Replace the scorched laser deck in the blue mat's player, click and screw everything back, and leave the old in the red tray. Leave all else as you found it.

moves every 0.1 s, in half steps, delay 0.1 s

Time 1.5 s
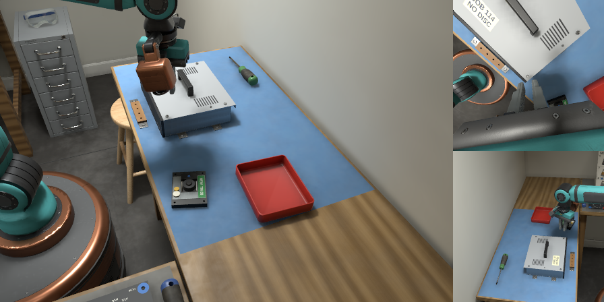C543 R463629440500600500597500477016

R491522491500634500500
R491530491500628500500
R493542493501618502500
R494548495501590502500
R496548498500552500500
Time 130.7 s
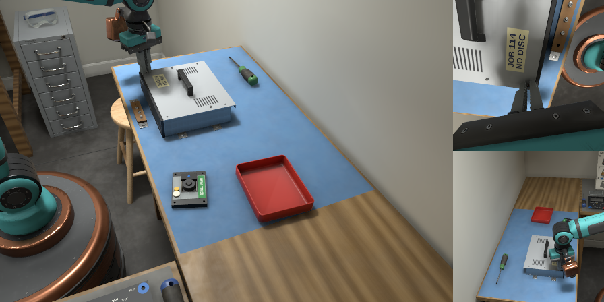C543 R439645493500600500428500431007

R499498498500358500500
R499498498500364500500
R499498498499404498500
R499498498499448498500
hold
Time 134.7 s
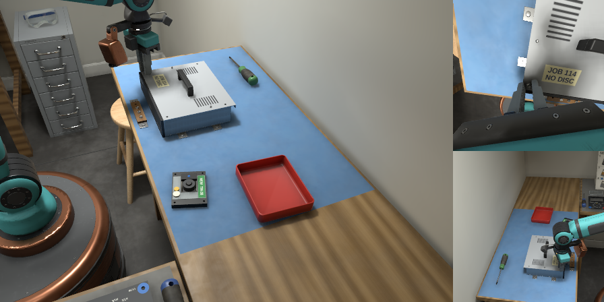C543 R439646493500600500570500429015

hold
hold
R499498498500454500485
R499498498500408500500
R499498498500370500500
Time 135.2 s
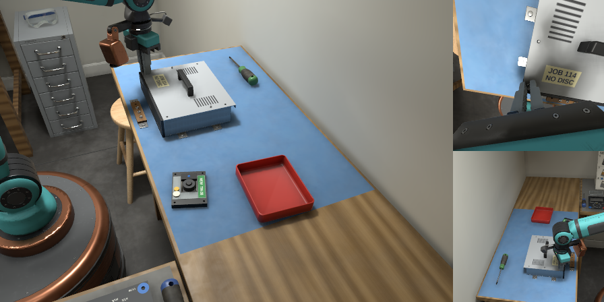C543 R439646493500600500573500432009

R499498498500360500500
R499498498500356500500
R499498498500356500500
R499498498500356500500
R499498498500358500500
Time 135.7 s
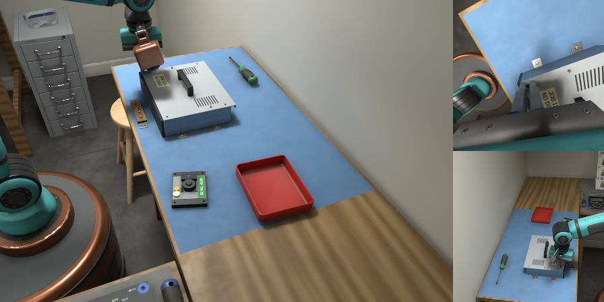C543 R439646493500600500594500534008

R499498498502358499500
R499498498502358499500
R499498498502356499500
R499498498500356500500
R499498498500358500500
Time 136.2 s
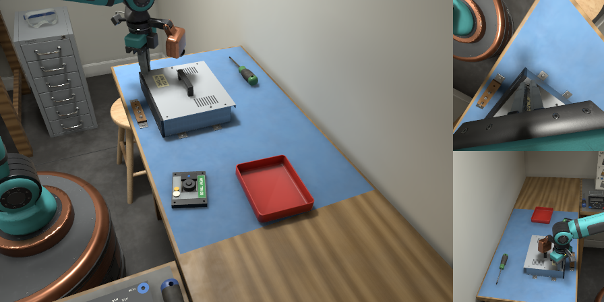C543 R439646493500600500518500598008

R499498498500358500500
R499498498500358500500
R499498498500356500500
R499498498501356502500
R499498498501356502500
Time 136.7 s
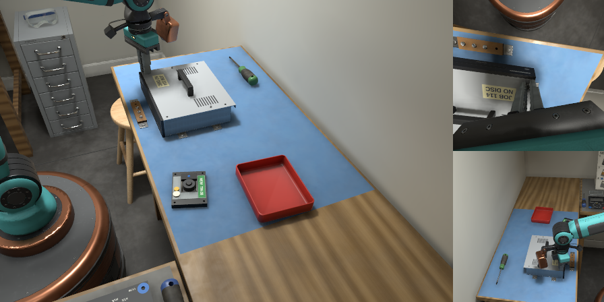C543 R439645493500600499431501573008

R499498498501358502500
R499498498500358500500
R499498498500358500500
R499498498500356500500
R499498498500356500500
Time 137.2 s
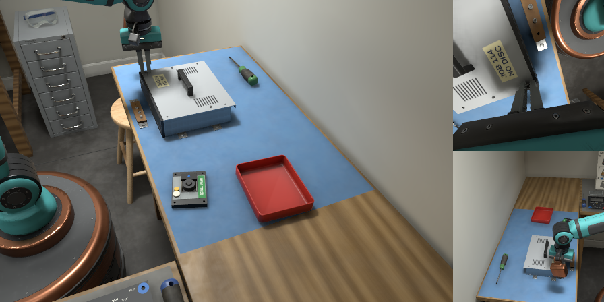C543 R439645493500600500406500467008

R499498498500358500500
R499498498500358500500
R499498498498358501500
R499498498498356501500
R499498498499364498500
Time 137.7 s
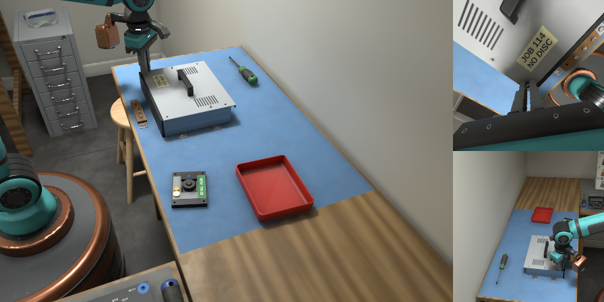C543 R439645493500600500482500402008

R499498498499404498500
R499498498499448498500
hold
hold
R499498498500500500500
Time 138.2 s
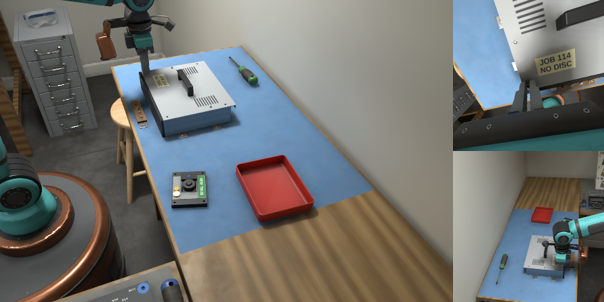C543 R439645493500600500535500406008

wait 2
R499498498500546500510
R499496498500590500507
R499496498500626500500
R499496498500636500500
R497496500500638500500
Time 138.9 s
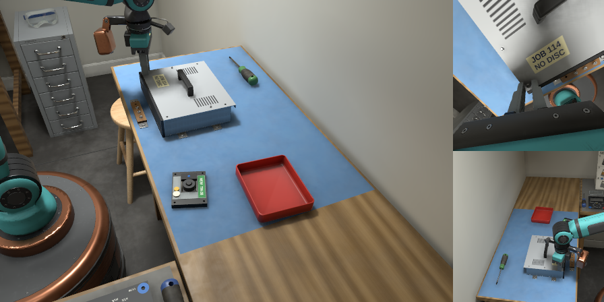C543 R439645493500600500495500400015

R497498500500638500500
R497498500500638500500
R499498498500638500500
R499498498502638499500
R499498498502638499500
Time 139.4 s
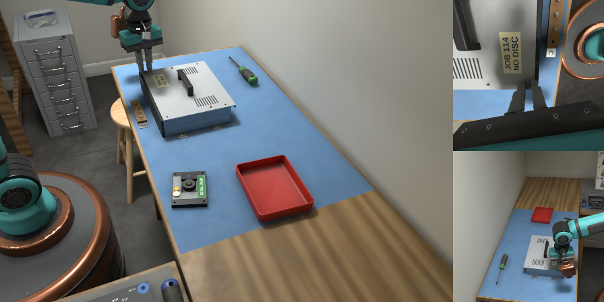C543 R439645493500600499413499451015

R499498498502638499500
R499498498500640500500
R499498498500640500500
R497498500500638500500
R497498500500638500500
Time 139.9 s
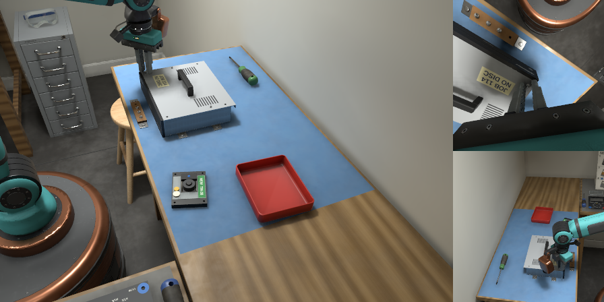C543 R439645493500600500412500548015

R497498500500638500500
R500498500499638498500
R500498500499638498500
R499498498499638498500
R497498500500638500500
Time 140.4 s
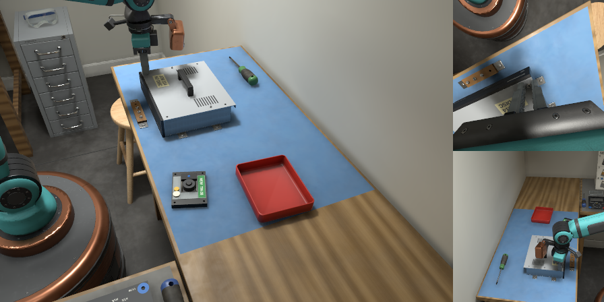C543 R439645493500600500494500600015

R497498500500638500500
R497498500500638500500
R499500498500638500500
R499500498500636500500
R500500500500602500500
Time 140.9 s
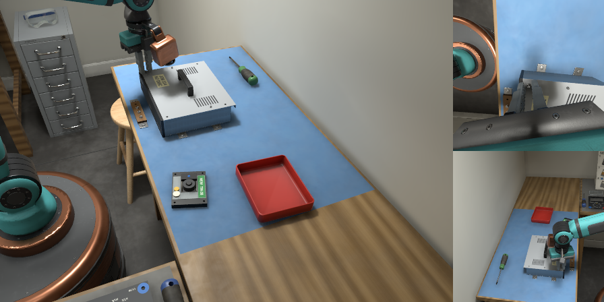C543 R439645493500600500582500558015

R500498500500558500500
hold
hold
R497498500
hold
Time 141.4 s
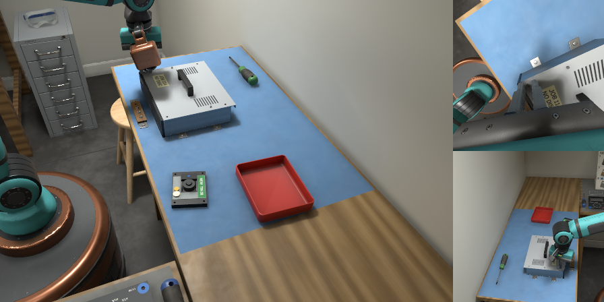C543 R439645493500600500599500516015

R497498500500484500485
R499498498500442500500
R499498498500400500500
R499498498500372500500
R499498498500364500500
R499498498500362500500
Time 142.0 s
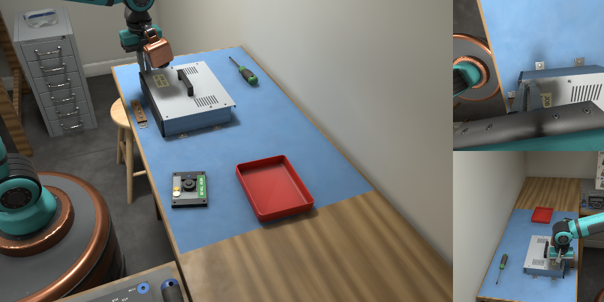C543 R439645493500600500582500558008

R499498498500362500500
R499498498502362499500
R499498498502362499500
R499498498502362499500
R499498498500362500500
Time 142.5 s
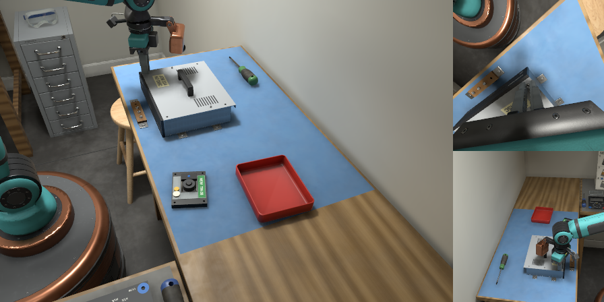C543 R439645493500600500494500600008

R499498498500362500500
R499498498500362500500
R499498498500362500500
R499498498500362500500
R499496498500362500500
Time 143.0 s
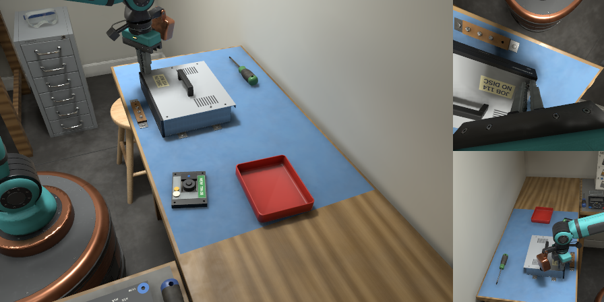C543 R439645493500600500412500548008

R499496498500360500500
R499496498500360500500
R499496498500362500500
R499498498500362500500
R499496498500362500500
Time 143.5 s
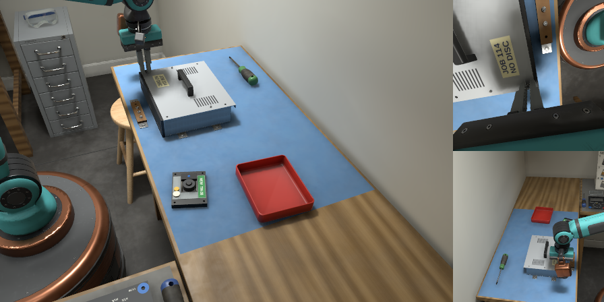C543 R439645493501600500413500451008

R499496498498362501500
R499496498498362501500
R499496498498362501500
R498496501500372500500
R498496501500410500500
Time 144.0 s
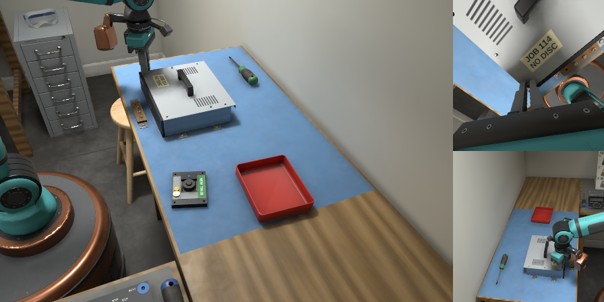C543 R439645493500600500496500400008

hold
R499498498
hold
hold
R499496498500506500500
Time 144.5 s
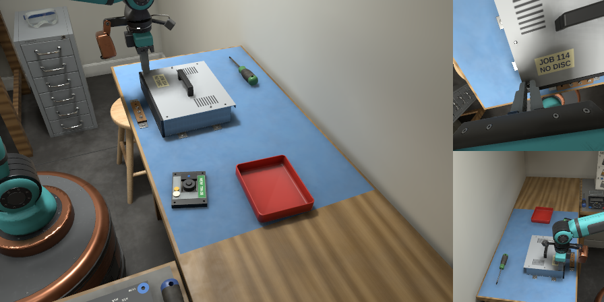C543 R439645493500600500534500406008

R497492500500540500500
R497488500500578500500
R497484500500610500500
R499482498500626500500
R500480497502632499500
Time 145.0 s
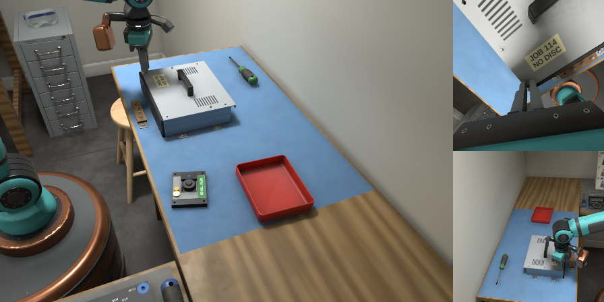C543 R439643493500600500490500400008

R498482494502634499500
R494486482500634500500
R491490467500634500500
R490494455500634500500
R488496449500634500500
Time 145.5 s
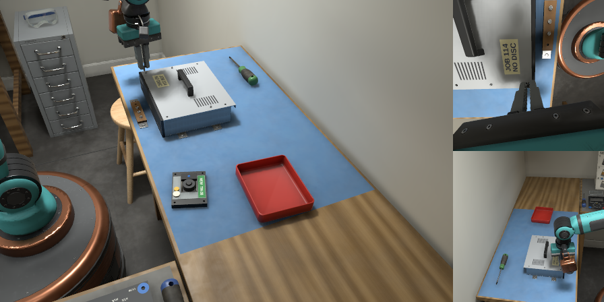C543 R439640490500600500412500453008

R489498447499632498500
R488498445499632498500
R486498443499634498500
R486498446500636500500
R487500448500636500500
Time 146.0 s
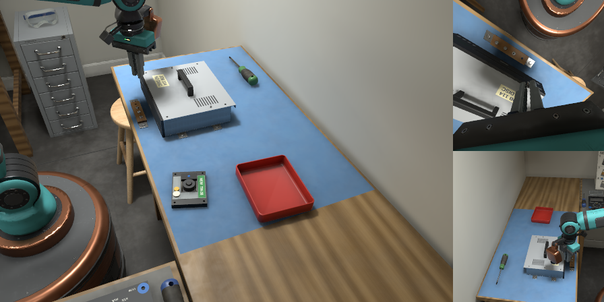C543 R437640480500600500407500538008

R488504452500634500500
R490510458499634498500
R491518467499634498500
R494526477497634500500
R496536488498634501500
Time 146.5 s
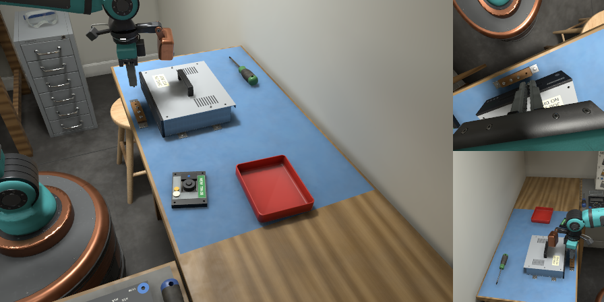C543 R435642470500600500481500598008

R498542494500634500500
R499544498500628500500
R497546500500594500500
R497542500500556500500
R499530498
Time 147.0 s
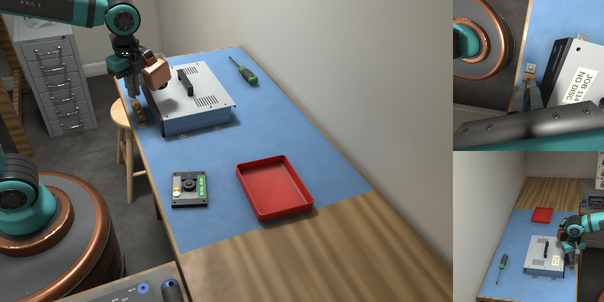C543 R434652469500600500570500571008

hold
hold
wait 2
R498502501
R498506501
R497508500
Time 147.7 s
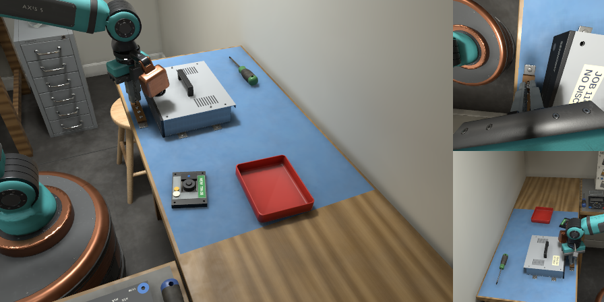C543 R434655469500600500574500567008

R499510498
R499510498
R499510498
hold
hold
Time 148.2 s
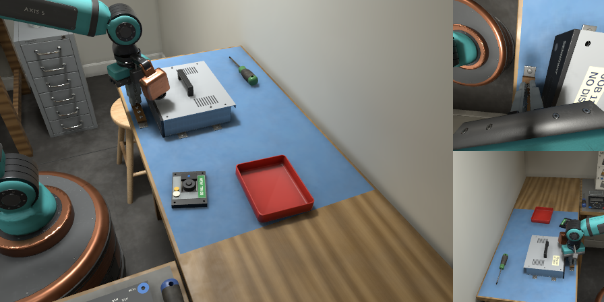C543 R434657469500600500574500567007

hold
hold
R498498501500500500523
hold
hold
hold
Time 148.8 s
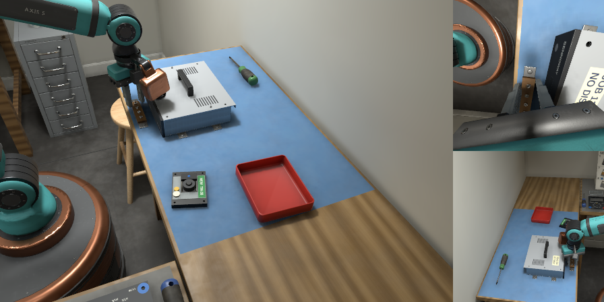C543 R434657469500600500574500567030

R499486498500502500500
R499466498500504500500
R499432498500508500500
R497396500500516500500
R508380501500520500500
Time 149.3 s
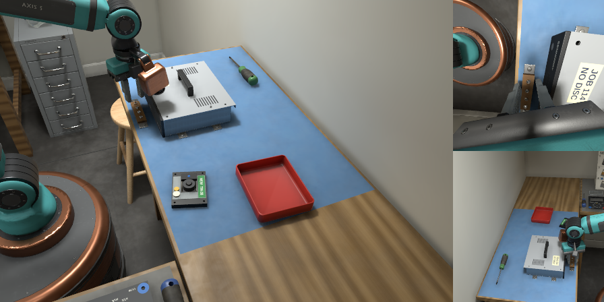C543 R434651469500600500576500565030

R527386503500524500500
R560416508500524500500
R598452513500524500500
R628480517500524500500
R644496519500526500500
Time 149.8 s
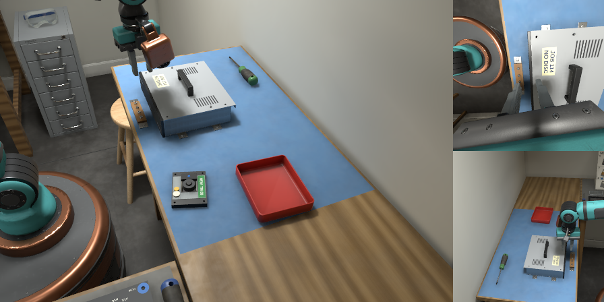C543 R442633470500600500585500553030

R636504518500524500500
R614512514500520500500
R576526510500512500500
R541542505
R516550501
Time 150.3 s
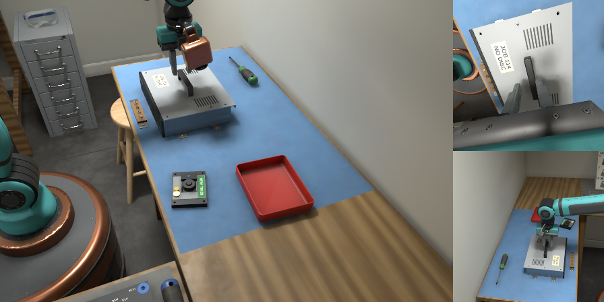C543 R470635474499600500592501538030

R503544500
R500530500
R497516500
hold
hold
